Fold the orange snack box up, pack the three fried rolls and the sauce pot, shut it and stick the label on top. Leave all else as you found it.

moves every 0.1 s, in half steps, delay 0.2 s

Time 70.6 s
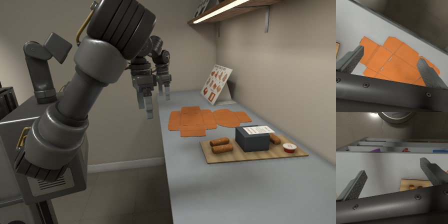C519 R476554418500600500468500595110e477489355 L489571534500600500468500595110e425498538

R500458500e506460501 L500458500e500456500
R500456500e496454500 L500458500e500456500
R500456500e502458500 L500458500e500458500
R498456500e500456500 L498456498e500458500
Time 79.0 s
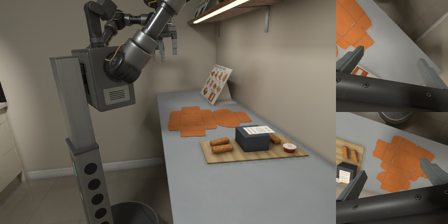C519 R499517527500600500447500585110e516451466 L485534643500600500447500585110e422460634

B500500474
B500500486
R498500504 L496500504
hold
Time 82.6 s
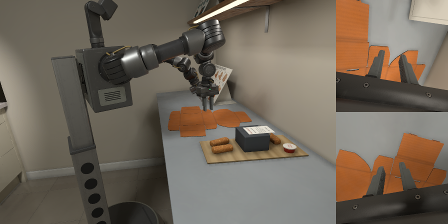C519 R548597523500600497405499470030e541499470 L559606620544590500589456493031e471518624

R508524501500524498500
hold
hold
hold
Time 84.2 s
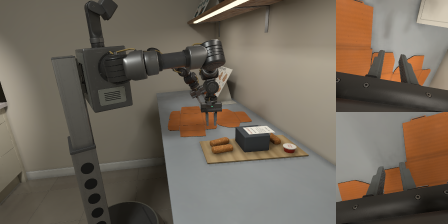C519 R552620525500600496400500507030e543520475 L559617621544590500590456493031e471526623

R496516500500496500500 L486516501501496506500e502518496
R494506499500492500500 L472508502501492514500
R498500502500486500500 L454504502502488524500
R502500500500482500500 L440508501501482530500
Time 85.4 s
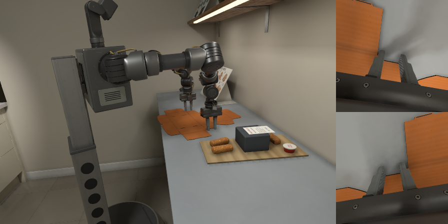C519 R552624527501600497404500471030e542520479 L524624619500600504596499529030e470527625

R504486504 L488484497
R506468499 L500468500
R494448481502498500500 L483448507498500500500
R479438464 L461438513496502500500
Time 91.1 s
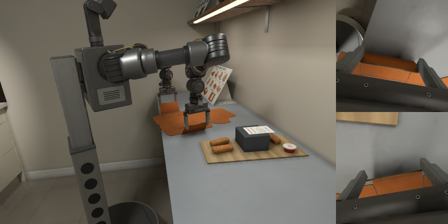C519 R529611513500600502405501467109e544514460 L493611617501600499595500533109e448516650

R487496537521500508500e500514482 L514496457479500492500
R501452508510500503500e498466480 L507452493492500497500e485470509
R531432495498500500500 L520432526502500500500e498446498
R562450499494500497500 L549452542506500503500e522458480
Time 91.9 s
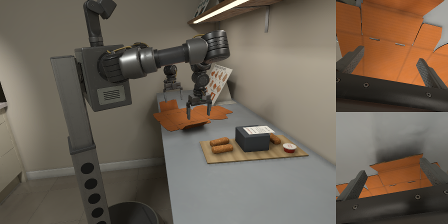C519 R539602524496599514405500467109e543510459 L508602615505599487595500532109e454512645

R588534528483490492500 L585538535520510506500
R582550531479484490500e486526617 L582554529524516506500
R562548525483484490500e483524599 L565548518520516504500
R531526513491492493500 L536526507
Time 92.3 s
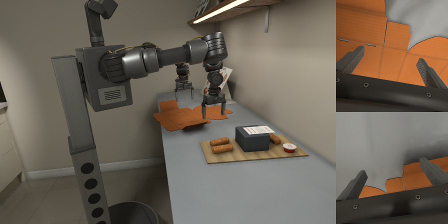C519 R559607529498600503407499463109e542513477 L527608623500600496596501527109e471518623

R506506501 L508506503506502499500
hold
R496498500
hold
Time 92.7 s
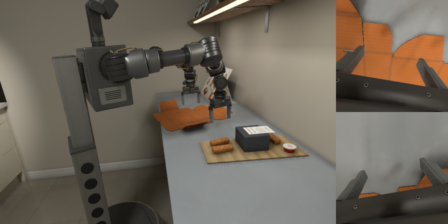C519 R566613531501600497409500458109e541515484 L534613625499600503598500522109e475522616

hold
R502504500 L502502500
R502504500 L502502500
R502504500 L504502500
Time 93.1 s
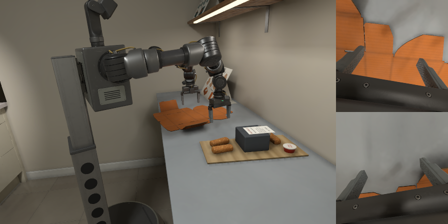C519 R566613532502600497409500458109e541515484 L534613625499600504598500522109e475522616

hold
hold
hold
hold
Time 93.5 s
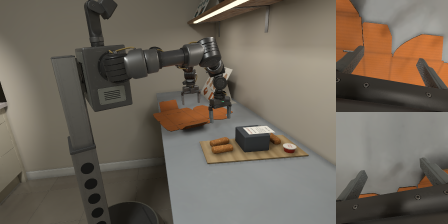C519 R566613532502600497409500458109e541515485 L534613625499600504598500522109e476523614

R485504517500502500460 L481506512500496500460
R469512531500504500460 L466512525500492500460
R460516541500506500460 L459516537500490500460
R460514541500508500460 L459518537498492500460
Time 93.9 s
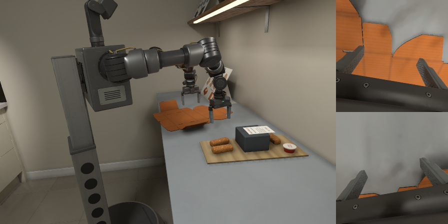C519 R564614533501600497409500458109e540517487 L532614626499600504597500524108e474522619

R461516539500508500460 L459518533498492500460
R463518537500506500460 L461518529500490500460
R467524535500506500461 L466522525500492500471e475504536
R471530530 L470530523500494500500e480508526
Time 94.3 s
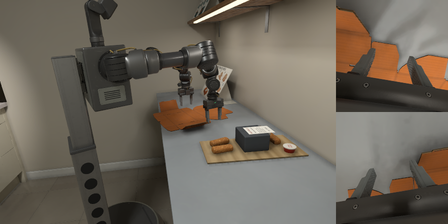C519 R556618542501600497407500463069e538520493 L524617634499600503595500530052e467523630

R482532519500504500500 L483530515500496500500
R494528505 L494528503
R497516488 L497516488
R496506472 L496506472
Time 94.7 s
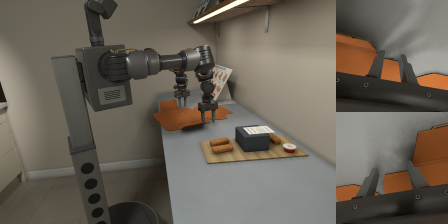C519 R551623547501600497406500466042e536525497 L519623638499600503594500534030e465525633

R498506450 L498504452
R502506434e523490446 L504504436
R505506422 L508504428
R507506424498500500500 L511504425500502500500
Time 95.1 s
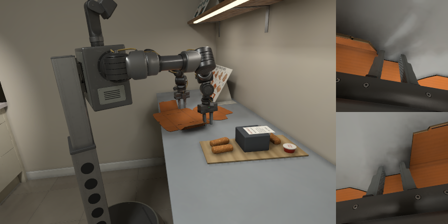C519 R550624542501600498406500466030e539524490 L518624632499600504594500534030e465525633

R507506438 L509504439
R506504454 L508502458
R506490474 L508490481
R513476491 L512474495498502500500
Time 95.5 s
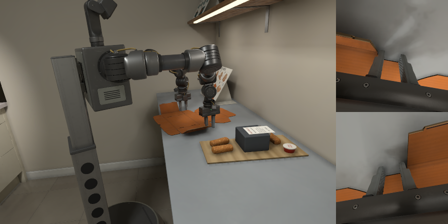C519 R551624530501600498406500467030e542522479 L519624620499600504594500533030e468526629

R531460511500494500500 L531458515498506500500
R549456516500490500500 L544458524500510500500
R539470511500490500500 L536470519500508500500
hold
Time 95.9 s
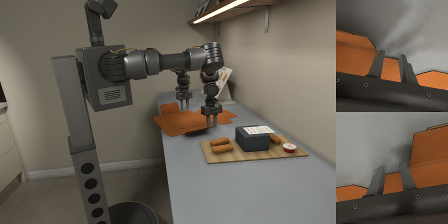C519 R556619528501600497406500465030e542518479 L524619620499600503595500530030e470522625

hold
hold
hold
hold
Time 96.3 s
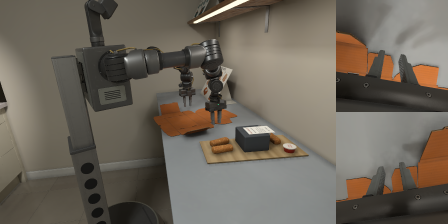C519 R559616529501600497408500462030e542517480 L527616621499600503596500528030e471522623

R500500500
R498498500 L498500500
R496496500
hold
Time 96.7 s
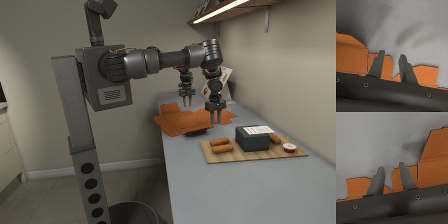C519 R559616529501600497408500462030e542517480 L527616621499600503596500528030e471522624

hold
hold
R510506505500498500540 L508506501500502500540
R517512510500496500540 L518512504500504500540
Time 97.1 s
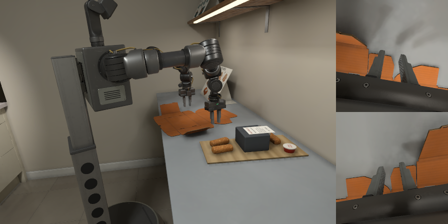C519 R559616529501600497408500462030e542517480 L527616622499600503596500528030e471521624

R519514512500496500540 L524516506500506500540
R519514512500496500540 L523514508500506500540
R519516510500496500540 L521516508500504500540
R517518510500496500537 L520516504500504500540
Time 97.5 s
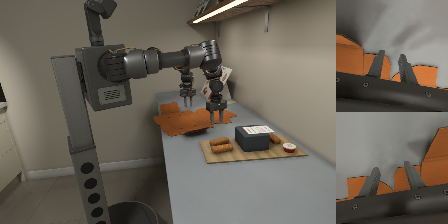C519 R562618531501600497409500459064e541519484 L530618622499600503597500525036e474525618

R511522509 L514520501502504500540
R505522506 L510522501502502498537
R502520502 L504522498
R500514504 L502514498500500500500
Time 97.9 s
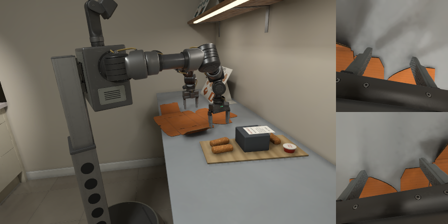C519 R565622533501600497409500458108e540523487 L534622623499600503598500522093e477530612

R495508512 L503508488
R490504521 L506506478
R492498519496500498500 L508498481502500500500
R495486514492500497500 L505486490506500501500
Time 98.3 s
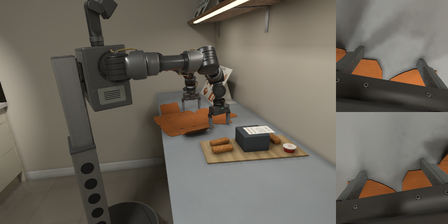C519 R565624534501600497410500457108e539524489 L534624622499600504597500522108e478532609

R494464520485500493500e482472551 L505466484516500503500
R492454519483498490500e479464556 L506456480522500504500
R496492502502498498500 L498492496500502500500
R502540482523498510500 L493540513474502494500
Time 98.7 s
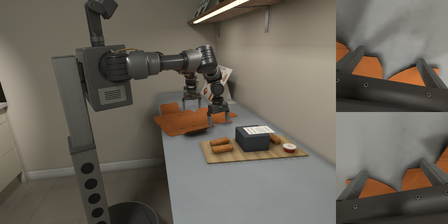C519 R565620536506599487409499458108e536520498 L535620622497599514597500523108e480528605

R503544490523500512500 L499544508474500494500
R501516512 L509516491
R494486524 L510486479496500500500
R492468519502500500500 L503468484
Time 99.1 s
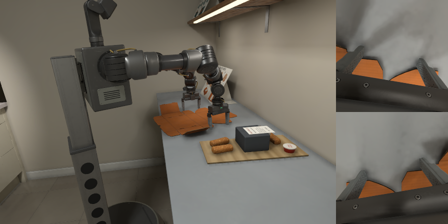C519 R565624534502600496409500457108e539524490 L535624622500600504598500522109e477532610

R489450529504502500500 L506452474498498500500
R485446539 L511446461
R479452556506504503500 L519456443494496497500
R474470568510504503500 L524474432488496497500
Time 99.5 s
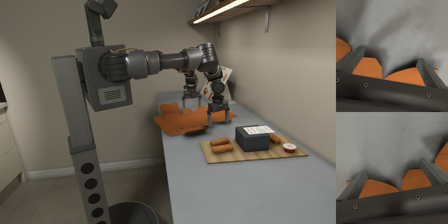C519 R564617536502600495409500458108e539518491 L535617620498600505597500523108e478526609

R476494568516504505500 L524496434482496494500
R481510559521504510500 L521510446478496494500
R486522547523504512500 L518522455476496494500e495514510
R487528539523502510500 L513528461476498494500
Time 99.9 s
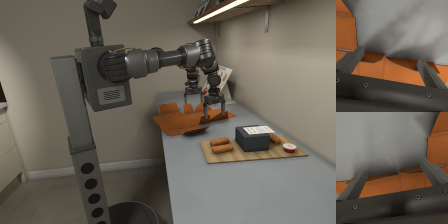C519 R560612548499600502408500460108e537519495 L539612608501600497597500525108e479525607

R487530533519502508500e505530488 L509528467478498494500
R489528529516502505500e503526494 L508528473484498495500
R489526529510502503500e497522506 L508526475492498497500
R490524527504502500500 L508524475
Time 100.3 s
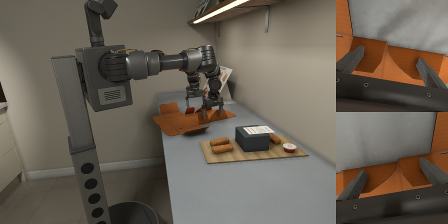C519 R557617555493598517407500462108e538524492 L542617601505598482596500528109e478529608

R492522523 L508522475
R492518519 L506520478500498500500
R495514512 L503512488
R495508508500500502500 L503510492498500500500
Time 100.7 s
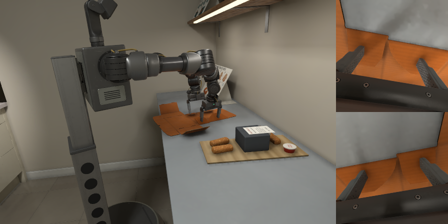C519 R556622560493598520407500464108e537528496 L543622596506598481596500529108e479532604

hold
R500500500500500500500 L500504500500500500500
R508470479494496497500 L494474522506502501500
R514438451486494495500 L482442547512504503500
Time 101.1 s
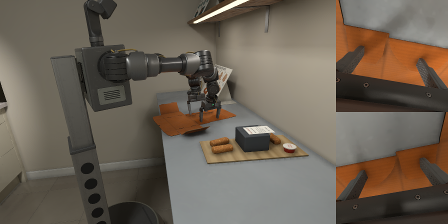C519 R555622561493598519407500464108e537528496 L543622595506598481596500529108e480533603

R507436418484498495500 L456434570516500505500
R489456401484504495500 L430454572516496505500
R467480399490508497500e524466412 L411478559510492503500
R443492413496510500500 L401492536504492500500
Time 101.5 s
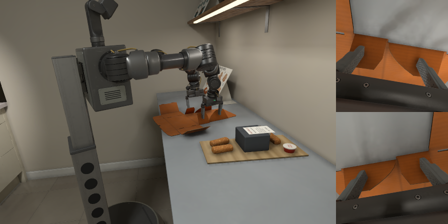C519 R557612549496599511407500463108e540518486 L537613605503599489596500528109e475522617

R420498429496506500500 L393498507502494502500
R404500446494502499500 L391498483504498502500e442488571
R396498453492500497500 L388498470506500505500e453486552
R401500455492500497500 L396500473508502505500
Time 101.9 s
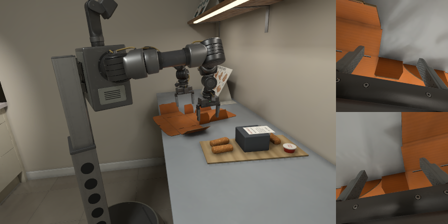C519 R544611533498600508406500467108e543515472 L517611611503600493594499533109e461519638

R438500473 L433502482
R477500490 L473502492
hold
hold
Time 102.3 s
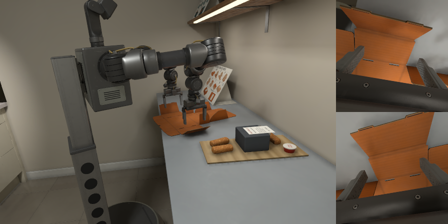C519 R528610526500600504405501467108e543515470 L500610607502600497595499532109e455518644

hold
hold
hold
R498500502
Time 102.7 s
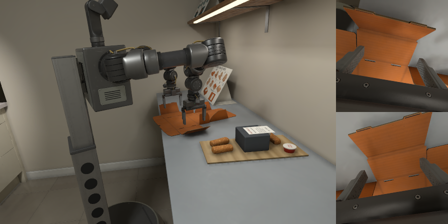C519 R528610526499600504405500467108e543515470 L500610606501600497595500532109e455518644

L500500498
hold
hold
hold
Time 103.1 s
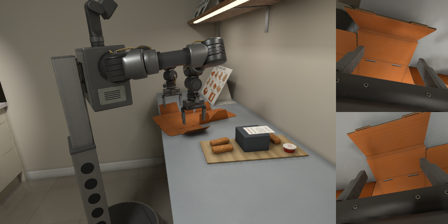C519 R528611526499600504405500467108e543515471 L500611606501600497595500532109e456518643

R481506488498498500460 L478506498502502500460
R464512479496496500460 L458512498502502500460
R456516474496494500460 L444516497502504500460
R454516476498494498500e499506508 L444516497502504500500
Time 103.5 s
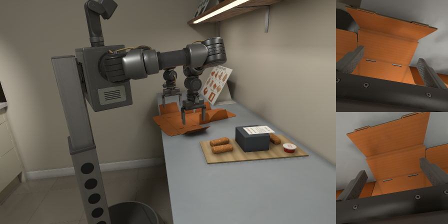C519 R525611524499600503406500466108e543516471 L497611606501600498595500531109e454519645

R454516476498494498460 L446518495504506502460
R458516474496494500460 L448516496504504502460
R458518474496494500460 L448516496504504502460
R456516474496494500460 L446516495504504502460
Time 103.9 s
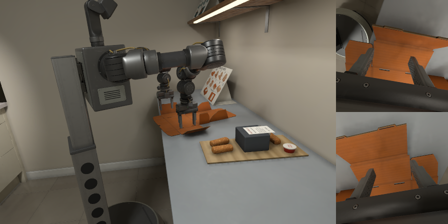C519 R516615519500600501407501462064e543518473 L486615605500600500596500528069e450521648

R454516474496494500471 L446516495502506500462
R456516474496494500500 L446518495502506500500
R460522478498496498500 L450522496502504502500
R463526483498496498500 L456526496504504502500e498514502
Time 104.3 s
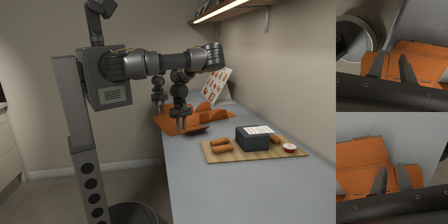C519 R507618514501600498409500458014e543522476 L475618604500600502597499525016e447524651

R477528490 L474526496
R490526499 L493526493
R495516510 L503518488
R494504518 L508504483
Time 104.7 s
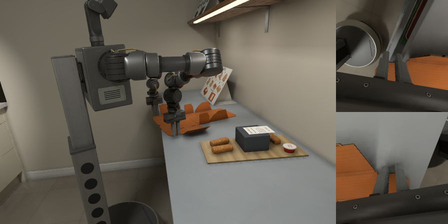C519 R501623511502600497410500456014e542528480 L468623603499600504597500523014e447528650

R494496518498500500500 L505490486502500500500e522488482
R497484514494500497500e491474539 L505480490506500501500e530470477
R494462520485500493500 L507462485516500503500
R492454519481500490500e468424596 L508454481520498504500e575420424
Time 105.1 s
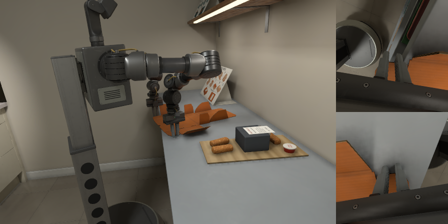C519 R500624512502600494410500457014e541526485 L468624602498600506597500523013e452526647

R498496502502510498500 L500494496500490500500
R503542484525520508500 L493542513475480492500
R503544492525518510500 L495548508474484494500e430556568
R499512514 L505514492
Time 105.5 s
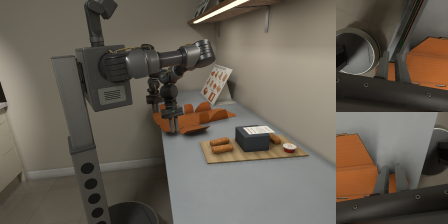C519 R500621512505599489408501461014e540522488 L468620601497599512596500528014e454521645

R494484522 L506482482
R491466513 L504462482498500498500
R488448525 L508448473
R485446537 L513448463
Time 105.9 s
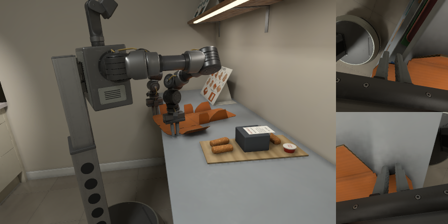C519 R500622513502600495406500467014e541522485 L468622601498600505594500533014e452521647

R481454555506500503500 L519456447494500499500
R478472564510500505500 L523472440492500497500
R481490561514500505500 L523490444486500495500
R481504555519500508500 L521504448481500492500e500516500
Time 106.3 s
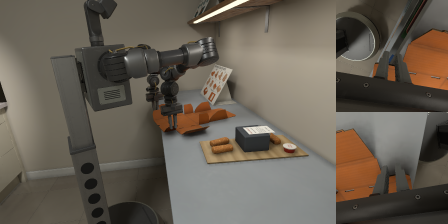C519 R497612520501600498406500467014e539514491 L471612593499600502594500533014e457515642

R484518547523500508500 L516518453477500492500e487532515
R487526539523500508500 L513528461477500492500e480540522
R489530531519500508500e508530483 L511532467481500492500e480546518
R490530527514500505500e508550481 L510530475486500495500
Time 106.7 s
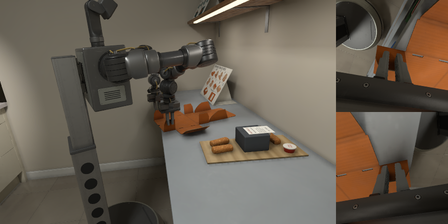C519 R493614531496599511406500467014e540521489 L475614583504599489594500533014e455521644

R490526525508500503500 L508526475492500497500
R490524523 L508524475
R492518521 L508518477
R493512515 L506508482
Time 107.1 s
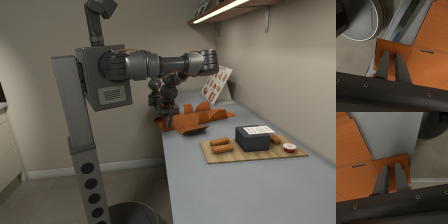C519 R491620537493598519406500467014e540529488 L477620577507598481594500533014e455528644

R505476488496500498500 L507462491502500500500
R516440457490500495500 L512418497504500502500
R528434428484500495500 L538410507508500503500e515414485
R536454413484500495500 L565434518510500503500e518428477
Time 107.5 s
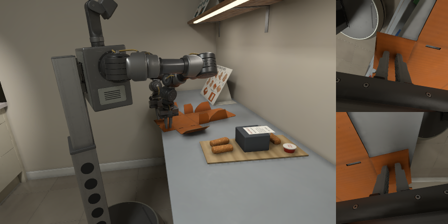C519 R491618537494598517406500467014e540524489 L478616575507598481594500533014e458522641

R544472407494500497500 L590468528510500503500e523458470
R554484412504500502500 L606496533508500503500e527486466
R565488421 L607520535506500503500e532506461
R574486428 L605534537506500503500
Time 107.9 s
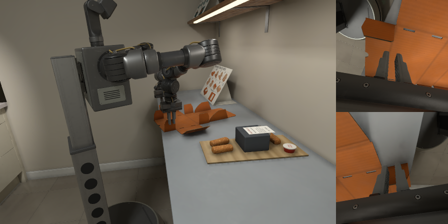C519 R499609520497599511406501467014e543516471 L492605579505599487594500533014e463513635

R580484435 L595550538506500501500
R583486443500500500500e486488386 L581556537
R589500466502500500500e485498416 L552542525
R595516490504500500500e490508453
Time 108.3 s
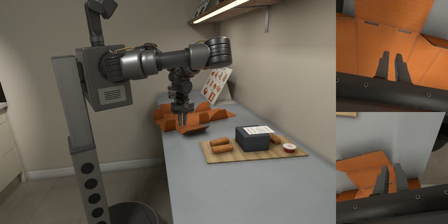C519 R515606505495599513406500467014e542514443 L513613586502600491594501533014e469518627

R597526510504500500500e497518484 L502504502
R589528518504500500500e502516502
R555520515e503510506
R521508508e502508504
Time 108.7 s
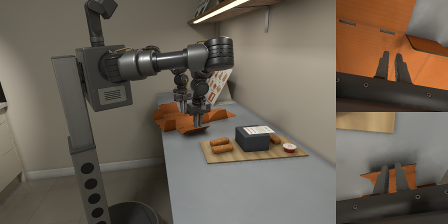C519 R534610503494599515406500467014e541517437 L518616588503600491594500533014e470520625

Re500506502 L500500500502500500500
hold
R500498500
hold
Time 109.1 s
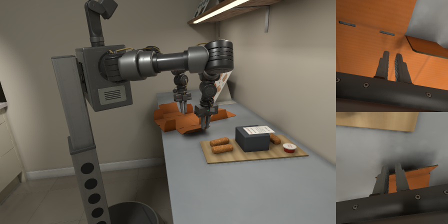C519 R539612505494599516406500467014e542518438 L518617588503600492594500533014e470520625

R500500500
hold
hold
R500500500 L500502500
hold
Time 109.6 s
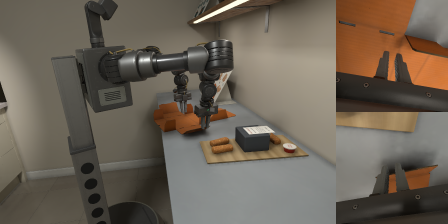C519 R539611505495599516406500467014e541518438 L518617588503600492594500533014e470520625

hold
hold
R500512502500500500540 L500506502500500500540
R500524504500498500540 L500512502500498500540
R499530506500498500540 L500516502500498500540
